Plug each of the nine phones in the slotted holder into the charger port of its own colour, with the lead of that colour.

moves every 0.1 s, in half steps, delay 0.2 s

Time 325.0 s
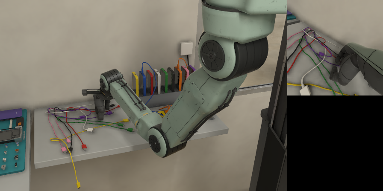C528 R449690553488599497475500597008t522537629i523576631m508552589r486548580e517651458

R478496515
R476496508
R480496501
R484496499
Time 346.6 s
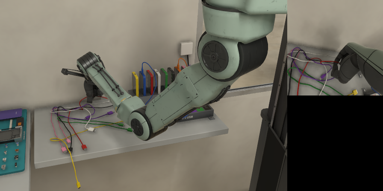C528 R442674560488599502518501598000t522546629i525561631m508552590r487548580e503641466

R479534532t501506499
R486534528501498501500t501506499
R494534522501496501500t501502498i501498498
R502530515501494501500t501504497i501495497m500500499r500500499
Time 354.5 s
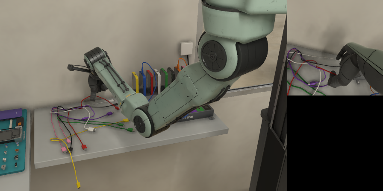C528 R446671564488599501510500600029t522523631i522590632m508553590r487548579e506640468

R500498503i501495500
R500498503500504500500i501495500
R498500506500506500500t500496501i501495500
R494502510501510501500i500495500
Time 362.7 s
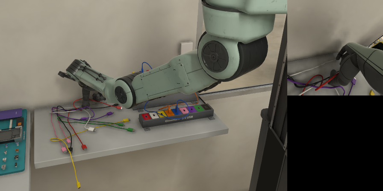C528 R440687574490599506552500586028t521524629i522589631m508553588r487548579e491620479

R492494479500494500500
R490494478500494500500
R490496481500494500500
R492496485
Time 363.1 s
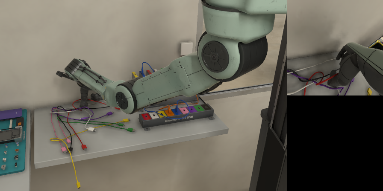C528 R438685571489599506549500587029t522523629i522590631m508552590r487548580e492624476

R494498489500498500500
R495498493500498500500
hold
hold
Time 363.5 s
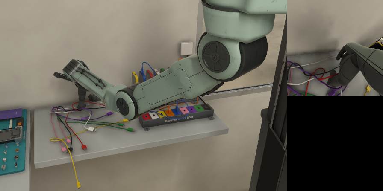C528 R436684568489599506547500588029t522523629i522590631m508552590r487548580e492627473

hold
hold
hold
R503498503500498500500
R509496508
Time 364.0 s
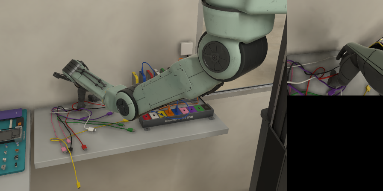C528 R436684567489599506546500589029t522523629i522590631m508552590r487548580e492627473

R515492513500496500500
R519486517500494500500
R525482517500492500500
R528478517500490500500
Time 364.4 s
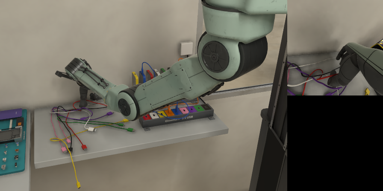C528 R439683570489599506544500590029t522523629i522590631m508552590r487548580e493628474

R528478514500492500500
R522480511500494500500
R516486509500496500500
R512490505500496500500
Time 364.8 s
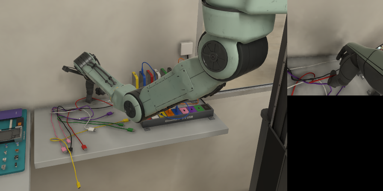C528 R444678573489599505538500592029t522523629i522590631m508552590r487548580e498630475

hold
hold
hold
Rt494498506
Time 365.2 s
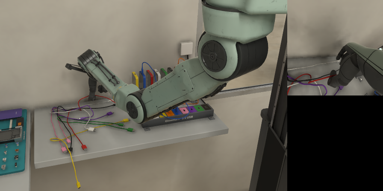C528 R446676574489599505536500593029t522523629i522590631m508552590r487548580e500631475

Rt489491510
Rt490489510
Rt492485508
Rt495487506
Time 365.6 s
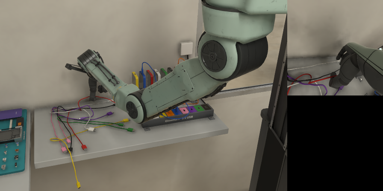C528 R446676574489599505536500593034t515518636i522590631m508552590r487548580e500631475

Rt497488505
Rt497490503
Rt498490502
Rt498490501
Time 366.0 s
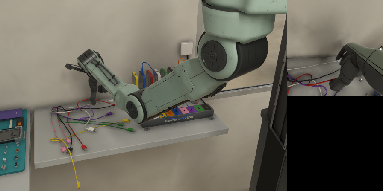C528 R446676574489599505536500593050t508501644i522590631m508552590r487548580e500631475

Rt498490500
Rt498491499
Rt499492498
hold
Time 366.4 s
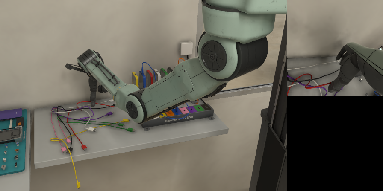C528 R446676574489599505536500593063t505489646i522590631m508552590r487548580e500631475

Rt500497499
hold
hold
hold
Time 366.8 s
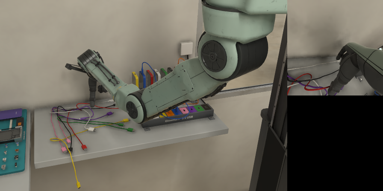C528 R446676574489599505536500593069t505482644i522590631m508552590r487548580e500631475

hold
hold
hold
hold
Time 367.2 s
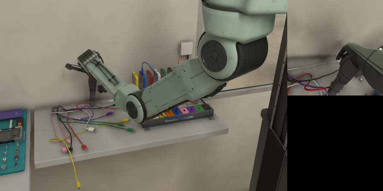C528 R446676574489599505536500593070t504482644i522590631m508552590r487548580e500631475

hold
hold
R500492500
R501484499
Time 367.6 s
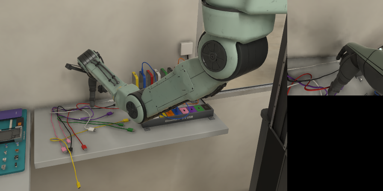C528 R446676574489599505536500593070t504482644i522590631m508552590r487548580e500631475

R501476496
R501474496
R500476497
R500482497
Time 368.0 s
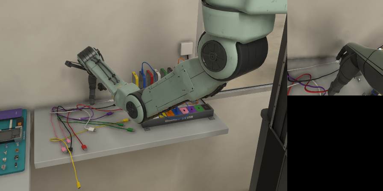C528 R447672573488599505536500593070t504482644i522590631m508552590r487548580e500631475

hold
hold
R501500499
hold
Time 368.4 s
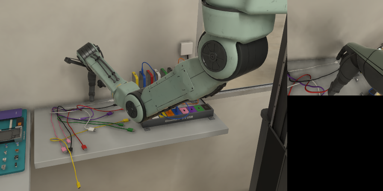C528 R446669573489599505536500593070t504482643i522590631m508552590r487548580e499631475

hold
hold
Rt505503502
R500500497500498500500t515513505i500497500
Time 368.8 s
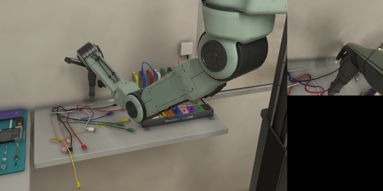C528 R447669573489599505536500593070t504482643i522590631m508552590r487548580e499631475

R501500490500494500500t514517505i501493500
R503498481500490500500t509517503i501490500
R506498476500486500500t503513501i501489500
R507500468500482500500t501511500i501495500
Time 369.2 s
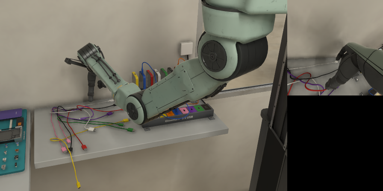C528 R447669571488599504533500594054t518496648i522585631m508552590r487548580e500632474

R508502461500478500500t501510499i501495500
R509506454499476499500t500509494i500496500
R510508453497476500500t500510488
R509510454499476501500t501510484
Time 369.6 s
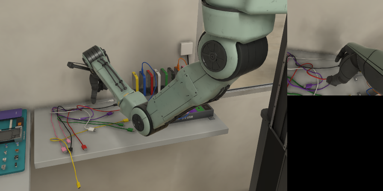C528 R448669564488599503519500598036t520509648i524577631m508552590r487548580e504639469

R507512458500480500500t502510485
R506512466500484500500t502510491
R505510473499486501500t501511496
R503506481497490500500t501509499
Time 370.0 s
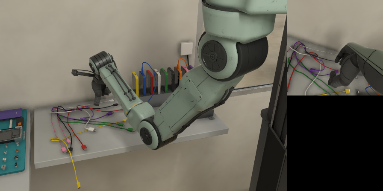C528 R450672554488599501502500600021t521523631i524574631m508552590r487548580e510647462

R504504490t500508500
R501502496500498500500t500504500
Rt500504500
Rt500504500
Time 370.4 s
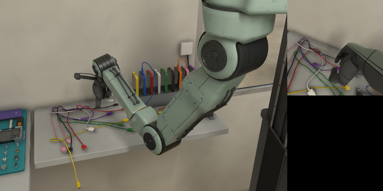C528 R451673550488599499496500600010t522534629i524574631m508552590r487548580e513649459

Rt500500499i500499499
Rt501504498i501495498m500500497r500500498
Rt500501500i500501500m499500500r500500501
Rt500502499i500498499m500500499r500500499
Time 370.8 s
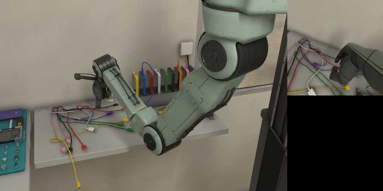C528 R451673550488599499495500600007t522537629i524574630m508552590r487548580e513650459

Rt500500501i500503501m500500502r500500501
Rt500499500i500502500
R500504497i500503501
R498510496500498500500
R500520494500494500500
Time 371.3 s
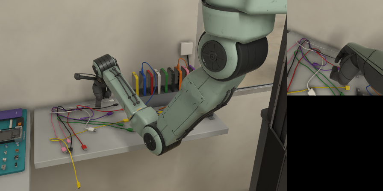C528 R451673550488599499496500600005t522539629i524574630m508552589r487548579e513650459

R500526492500494500500
R500534492500494500500
R498538493500494500500
R501540496500496500500
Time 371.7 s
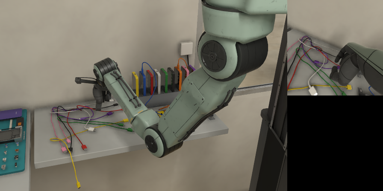C528 R451677549488599499492500600007t522538628i524575631m508552590r487548580e515651457

R499536501
R496530507500498500500
R494526513
R494518519
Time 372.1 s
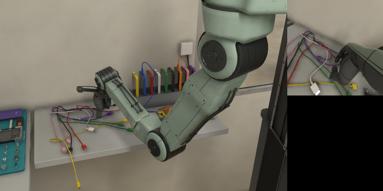C528 R450685548488599498489500599007t522538628i524575631m508552590r487548580e517653455

R493510520
R494506519
R494504516
R495502512
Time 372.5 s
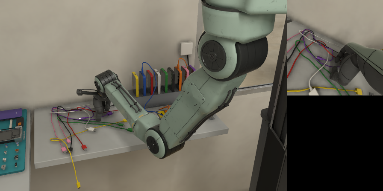C528 R449690552488599498488501599007t522538628i524575631m508552590r487548580e515651457

R498500506
R499500501
hold
R500500500
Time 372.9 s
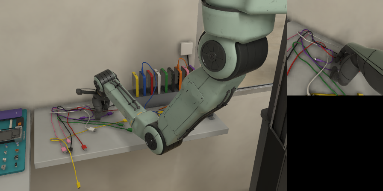C528 R448691555488599498488501599007t522538628i524575631m508552590r487548580e514650459

hold
hold
R499496499500496500500t500502500i500499500
R499492499500494500500t500504499i500497499m500500498r500500499
